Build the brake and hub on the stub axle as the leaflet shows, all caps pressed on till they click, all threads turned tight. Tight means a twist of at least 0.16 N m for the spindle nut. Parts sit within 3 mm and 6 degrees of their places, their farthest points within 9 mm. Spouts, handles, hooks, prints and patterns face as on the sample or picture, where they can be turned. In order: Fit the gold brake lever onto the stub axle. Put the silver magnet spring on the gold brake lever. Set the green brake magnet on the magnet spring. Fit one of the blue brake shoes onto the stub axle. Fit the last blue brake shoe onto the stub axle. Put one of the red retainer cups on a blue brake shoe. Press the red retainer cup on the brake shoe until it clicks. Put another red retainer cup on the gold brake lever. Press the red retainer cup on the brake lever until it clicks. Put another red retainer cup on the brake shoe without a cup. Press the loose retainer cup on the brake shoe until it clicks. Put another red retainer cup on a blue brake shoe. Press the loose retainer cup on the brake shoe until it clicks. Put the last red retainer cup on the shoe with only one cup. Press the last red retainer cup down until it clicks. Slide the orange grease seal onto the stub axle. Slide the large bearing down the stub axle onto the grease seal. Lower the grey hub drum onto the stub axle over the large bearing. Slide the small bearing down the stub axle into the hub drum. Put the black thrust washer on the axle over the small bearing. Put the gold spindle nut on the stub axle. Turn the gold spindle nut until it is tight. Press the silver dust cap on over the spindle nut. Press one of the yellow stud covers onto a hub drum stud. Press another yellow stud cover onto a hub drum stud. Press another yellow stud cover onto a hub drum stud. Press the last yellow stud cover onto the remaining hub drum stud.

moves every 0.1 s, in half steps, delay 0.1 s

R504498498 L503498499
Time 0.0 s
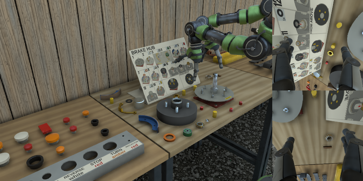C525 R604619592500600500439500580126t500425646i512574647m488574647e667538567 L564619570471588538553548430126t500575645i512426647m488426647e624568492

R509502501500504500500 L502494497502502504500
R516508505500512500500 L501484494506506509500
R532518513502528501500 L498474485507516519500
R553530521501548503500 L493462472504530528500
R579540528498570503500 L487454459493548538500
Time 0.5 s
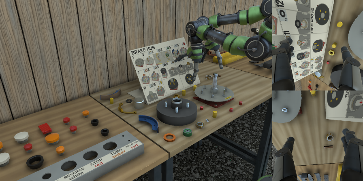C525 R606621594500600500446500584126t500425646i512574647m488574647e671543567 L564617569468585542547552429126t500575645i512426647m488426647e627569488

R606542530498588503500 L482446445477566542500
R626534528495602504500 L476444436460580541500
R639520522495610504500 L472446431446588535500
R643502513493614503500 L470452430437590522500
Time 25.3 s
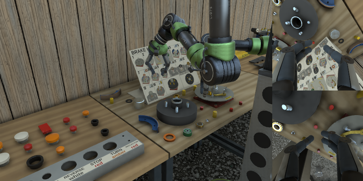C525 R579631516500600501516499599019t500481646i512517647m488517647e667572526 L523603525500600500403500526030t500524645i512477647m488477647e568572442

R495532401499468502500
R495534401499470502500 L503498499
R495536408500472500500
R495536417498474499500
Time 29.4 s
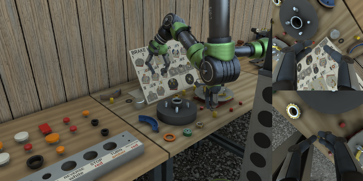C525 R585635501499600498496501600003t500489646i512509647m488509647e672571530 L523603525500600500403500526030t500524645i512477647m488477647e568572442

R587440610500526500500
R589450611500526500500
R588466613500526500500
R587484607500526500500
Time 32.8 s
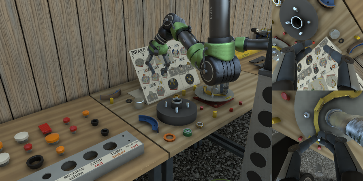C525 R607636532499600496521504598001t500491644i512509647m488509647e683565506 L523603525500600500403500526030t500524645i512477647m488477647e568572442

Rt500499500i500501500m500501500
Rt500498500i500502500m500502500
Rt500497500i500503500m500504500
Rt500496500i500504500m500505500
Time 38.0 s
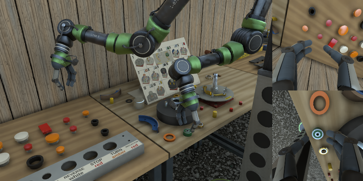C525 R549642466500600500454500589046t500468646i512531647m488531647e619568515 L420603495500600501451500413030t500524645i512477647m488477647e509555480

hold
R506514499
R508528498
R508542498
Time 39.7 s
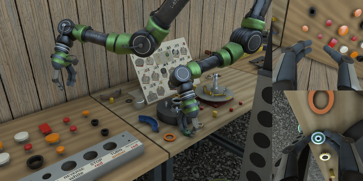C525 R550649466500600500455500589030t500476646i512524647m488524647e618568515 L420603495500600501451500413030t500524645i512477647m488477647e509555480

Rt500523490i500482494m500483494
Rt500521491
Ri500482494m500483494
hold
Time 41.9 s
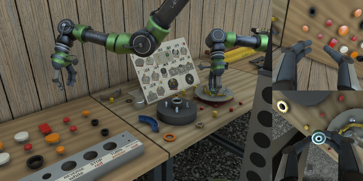C525 R592623515500600502505498600028t500479645i512524647m488523646e681568525 L420603495500600501451500413030t500524645i512477647m488477647e509555480

R592514599504530500500t500519493i500481494m500482494
R573528576503524499500
R551536550503516499500
R525530527
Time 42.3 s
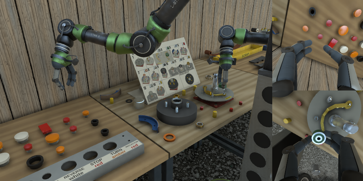C525 R605625530501600503520497598028t500479645i512524647m488523646e688564510 L420603495500600501451500413030t500524645i512477647m488477647e509555480

hold
hold
R503502502
hold
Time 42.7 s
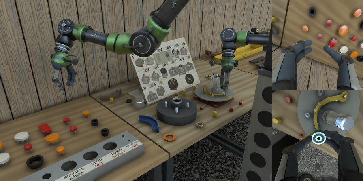C525 R607628532501600503522496597028t500479645i512524647m488523646e687563508 L420603495500600501451500413030t500524645i512477647m488477647e509555480

hold
R504500498
R504502498
R504512498
R504522498
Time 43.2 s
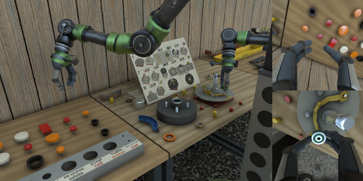C525 R607629532501600504522496597028t500479645i512524647m488523646e687563508 L420603495500600501451500413030t500524645i512477647m488477647e509555480

R504530498
R503530499
R503522499
hold
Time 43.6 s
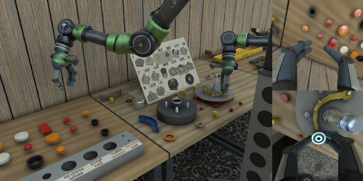C525 R607633532501600504522496597028t500479645i512524647m488523646e687563509 L420603495500600501451500413030t500524645i512477647m488477647e509555480

R503504499
hold
hold
R503500499t500514495i500486495m500486495
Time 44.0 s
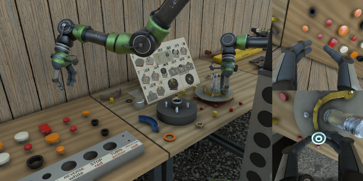C525 R607634532501600504522496597028t500479645i512524647m488523646e687563509 L420603495500600501451500413030t500524645i512477647m488477647e509555480

Rt500505499i500495499m500495499
Rt500499500i500501500m500501500
Rt500498500i500502500m500502500
Rt500498500i500503500m500503500
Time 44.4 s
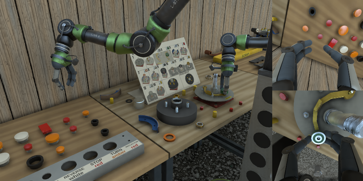C525 R607634532501600504522496597030t500477645i512525647m488524647e687563509 L420603495500600501451500413030t500524645i512477647m488477647e509555480

Rt500497500i500504500m500504500
Rt500494500i500505500m500505500
Ri500503500
Rm500502500
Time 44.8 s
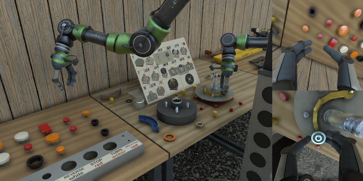C525 R607634532501600504522496597038t500473645i512529647m488528647e687563509 L420603495500600501451500413030t500524645i512477647m488477647e509555480

hold
Rt500499500
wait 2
R503484499t500508500i500491500m500491500 L499488494500498500500
R503462499t500502500i500497500m500498500 L488478488
R503430499t500509498i500492498m500493498 L467472473500494500500
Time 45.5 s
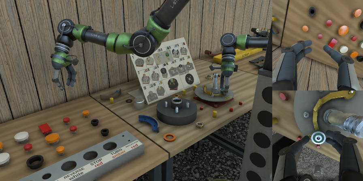C525 R607634532501600504522496597040t500471645i512529647m488528647e687563509 L420603495500600501451500413030t500524645i512477647m488477647e509555480

R498408499t500505500i500499500m500495500 L446474455500490500500
R487408494500502500500 L428486442500486500500
R469422486503504499500t500503501m500497501 L423502438500486500500
R437442473504510498500t500504499i500495499m500497499 L437516450500488500500
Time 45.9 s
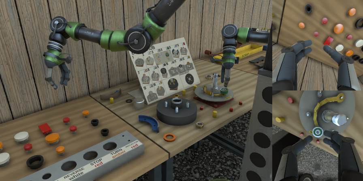C525 R607622532501600504522496597028t500478645i512524647m488522646e688563509 L413600490500600501455501411030t500524645i512477647m488477647e503551479

R406458461505514496500t500512496i500487497m500490497 L460522466
R384472452505516496500t500501500i500498500m500499500 L481518481499496502500
R373482448504518498500t500506499i500496499m500494499
R369490443504518498500t500494502i500502501m500503501
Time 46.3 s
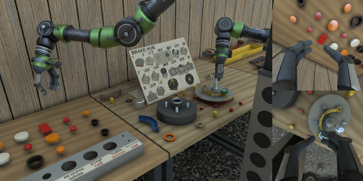C525 R592614526504600507529492595015t500485644i512518646m488516645e677569523 L404603483500600500460501408030t500524645i512477647m488477647e495544477

R367496442504518498500m500503501
R365504441507518497500
R366510443507518497500t500498501
R369518443506518499500
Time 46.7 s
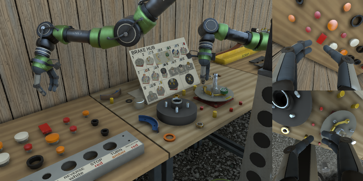C525 R574614518506599509537489592021t500481645i512519646m488518646e662573528 L404603482500600500460500408030t500524645i512477647m488477647e495544477

R369522445506518499500
R369528445506518499500
R371534446506518499500
R372540445506518499500
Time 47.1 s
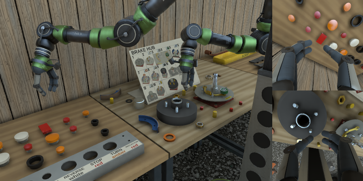C525 R553617510509599512545485588022t500480646i512519646m488519646e641574527 L404603482500600500460500408030t500524645i512477647m488477647e495544477

R374546446507518500500
R376550450507516500500
R379556449507516500500
R384562452506514501500
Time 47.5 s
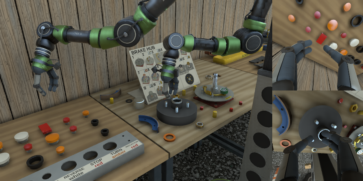C525 R533624501512598515553481582022t500480646i512519646m488519646e621570523 L404603482500600500460500408030t500524645i512477647m488477647e495544477

R392566455506514501500
R415560467503512502500
R442550476503508502500
R470532488
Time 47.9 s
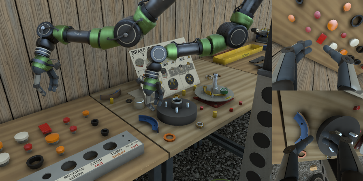C525 R514635493514597517560477577022t500480646i512519646m488519646e598558516 L404603482500600500460500408030t500524645i512477647m488477647e495544477

hold
hold
L504496500
hold
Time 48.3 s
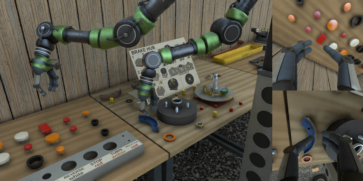C525 R511638492514597518561477576022t500480646i512519646m488519646e596557515 L404603483500600500460500408030t500524645i512477647m488477647e495544477

hold
R503514499
R504528498500502500500
R504540498
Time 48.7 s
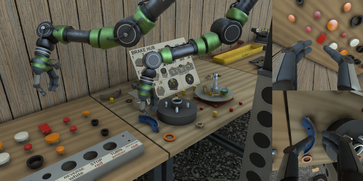C525 R511638492514597518561478576022t500480646i512519646m488519646e596556515 L404603483500600500460500408030t500524645i512477647m488477647e495544477

R504542498
R504532500
hold
hold
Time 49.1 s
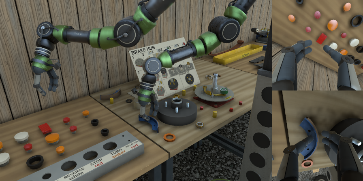C525 R511645492514597518561477576020t500481645i512519646m488519646e592554514 L404603483500600500460500408030t500524645i512477647m488477647e495544477

Rt500503500i500497500m500496500
Rt500503501i500496500
Rt500503501i500496500m500495500
Rt500503501i500496500m500495500
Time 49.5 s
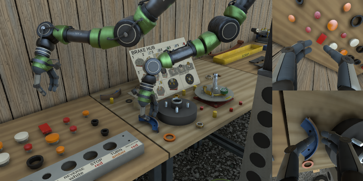C525 R511645492514598517562478576015t500485645i512517646m488516646e592554514 L404603482500600500460500408030t500524645i512477647m488477647e495544477

Rt500503501i500496500m500495500
Rt500503501i500496500m500495500
Rt500504501i500496500m500499500
Rt500504500i500496500
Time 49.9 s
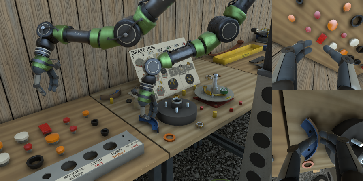C525 R511645492514598517562478576005t500490645i512512646m488512647e592554514 L404603483500600500460500408030t500524645i512477647m488477647e495544477

Rt500499500i500498500m500501499
Rt500511494i500491496m500488495
Rt500523486i500481490m500478490
Rt500531478i500474485m500472485
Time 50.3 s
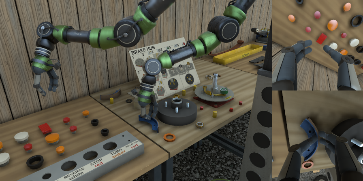C525 R511646492514597518562478576000t500493644i512510646m488510646e592554514 L404603483500600500460500408030t500524645i512477647m488477647e495544477

Rt500530479m500474486
Rt500529480
hold
Ri500474486
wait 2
R503480499
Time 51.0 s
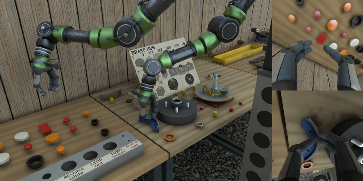C525 R511646492514597518561477576000t500494643i512510646m488509646e592554514 L404603483500600500460500408030t500524645i512477647m488477647e495544477

R506460501
R521430511
R543406526499500502500
R567396544
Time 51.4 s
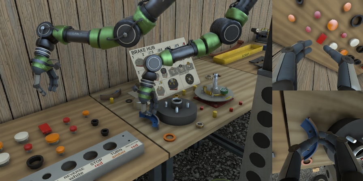C525 R512640493514597518561478576000t500494643i512509646m488509646e596556515 L404603483500600500460500408030t500524645i512477647m488477647e495544477

R588396556497500501500
R599406563497500501500
R608414569497500501500
R610424573497500501500
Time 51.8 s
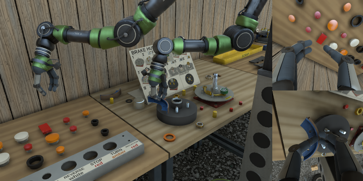C525 R525624501513598516562480576000t500494643i512509646m488509646e612566521 L404603483500600500460500408030t500524645i512477647m488477647e495544477

R614430575
R615438576497500501500
R617442577t500528481i500474485
R620446576
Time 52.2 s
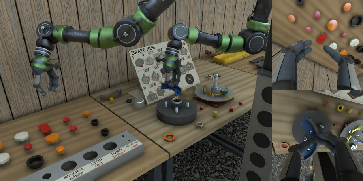C525 R541614513511598515562481576000t500494643i512509646m488509646e629572526 L404603483500600500460500408030t500524645i512477647m488477647e495544477

R621450579500500500500
R622456580499500502500
R622460580
R624466581
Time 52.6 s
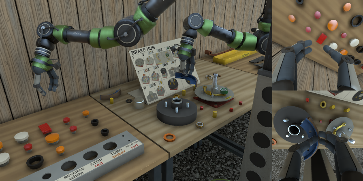C525 R560606525510598514562483576000t500494643i512509646m488509646e645574528 L404603483500600500460500408030t500524645i512477647m488477647e495544477

R624470581
R624476581498500499500
R624482581
R627492580
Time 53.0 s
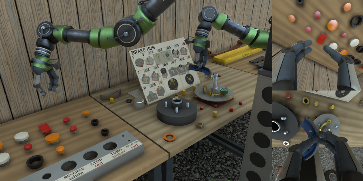C525 R581601540510599513562484577000t500494643i512509646m488509646e664572523 L404603483500600500460500408030t500524645i512477647m488477647e495544477

R626502582
R624518581
R619536578
R605566567
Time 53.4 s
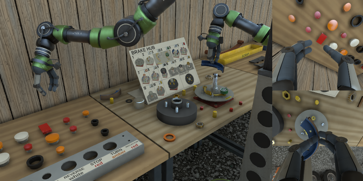C525 R597602551510599512562484577000t500494643i512509646m488509646e671570515 L404603483500600500460500408030t500524645i512477647m488477647e495544477

R586592555
R558618536
R534628521
R516616508
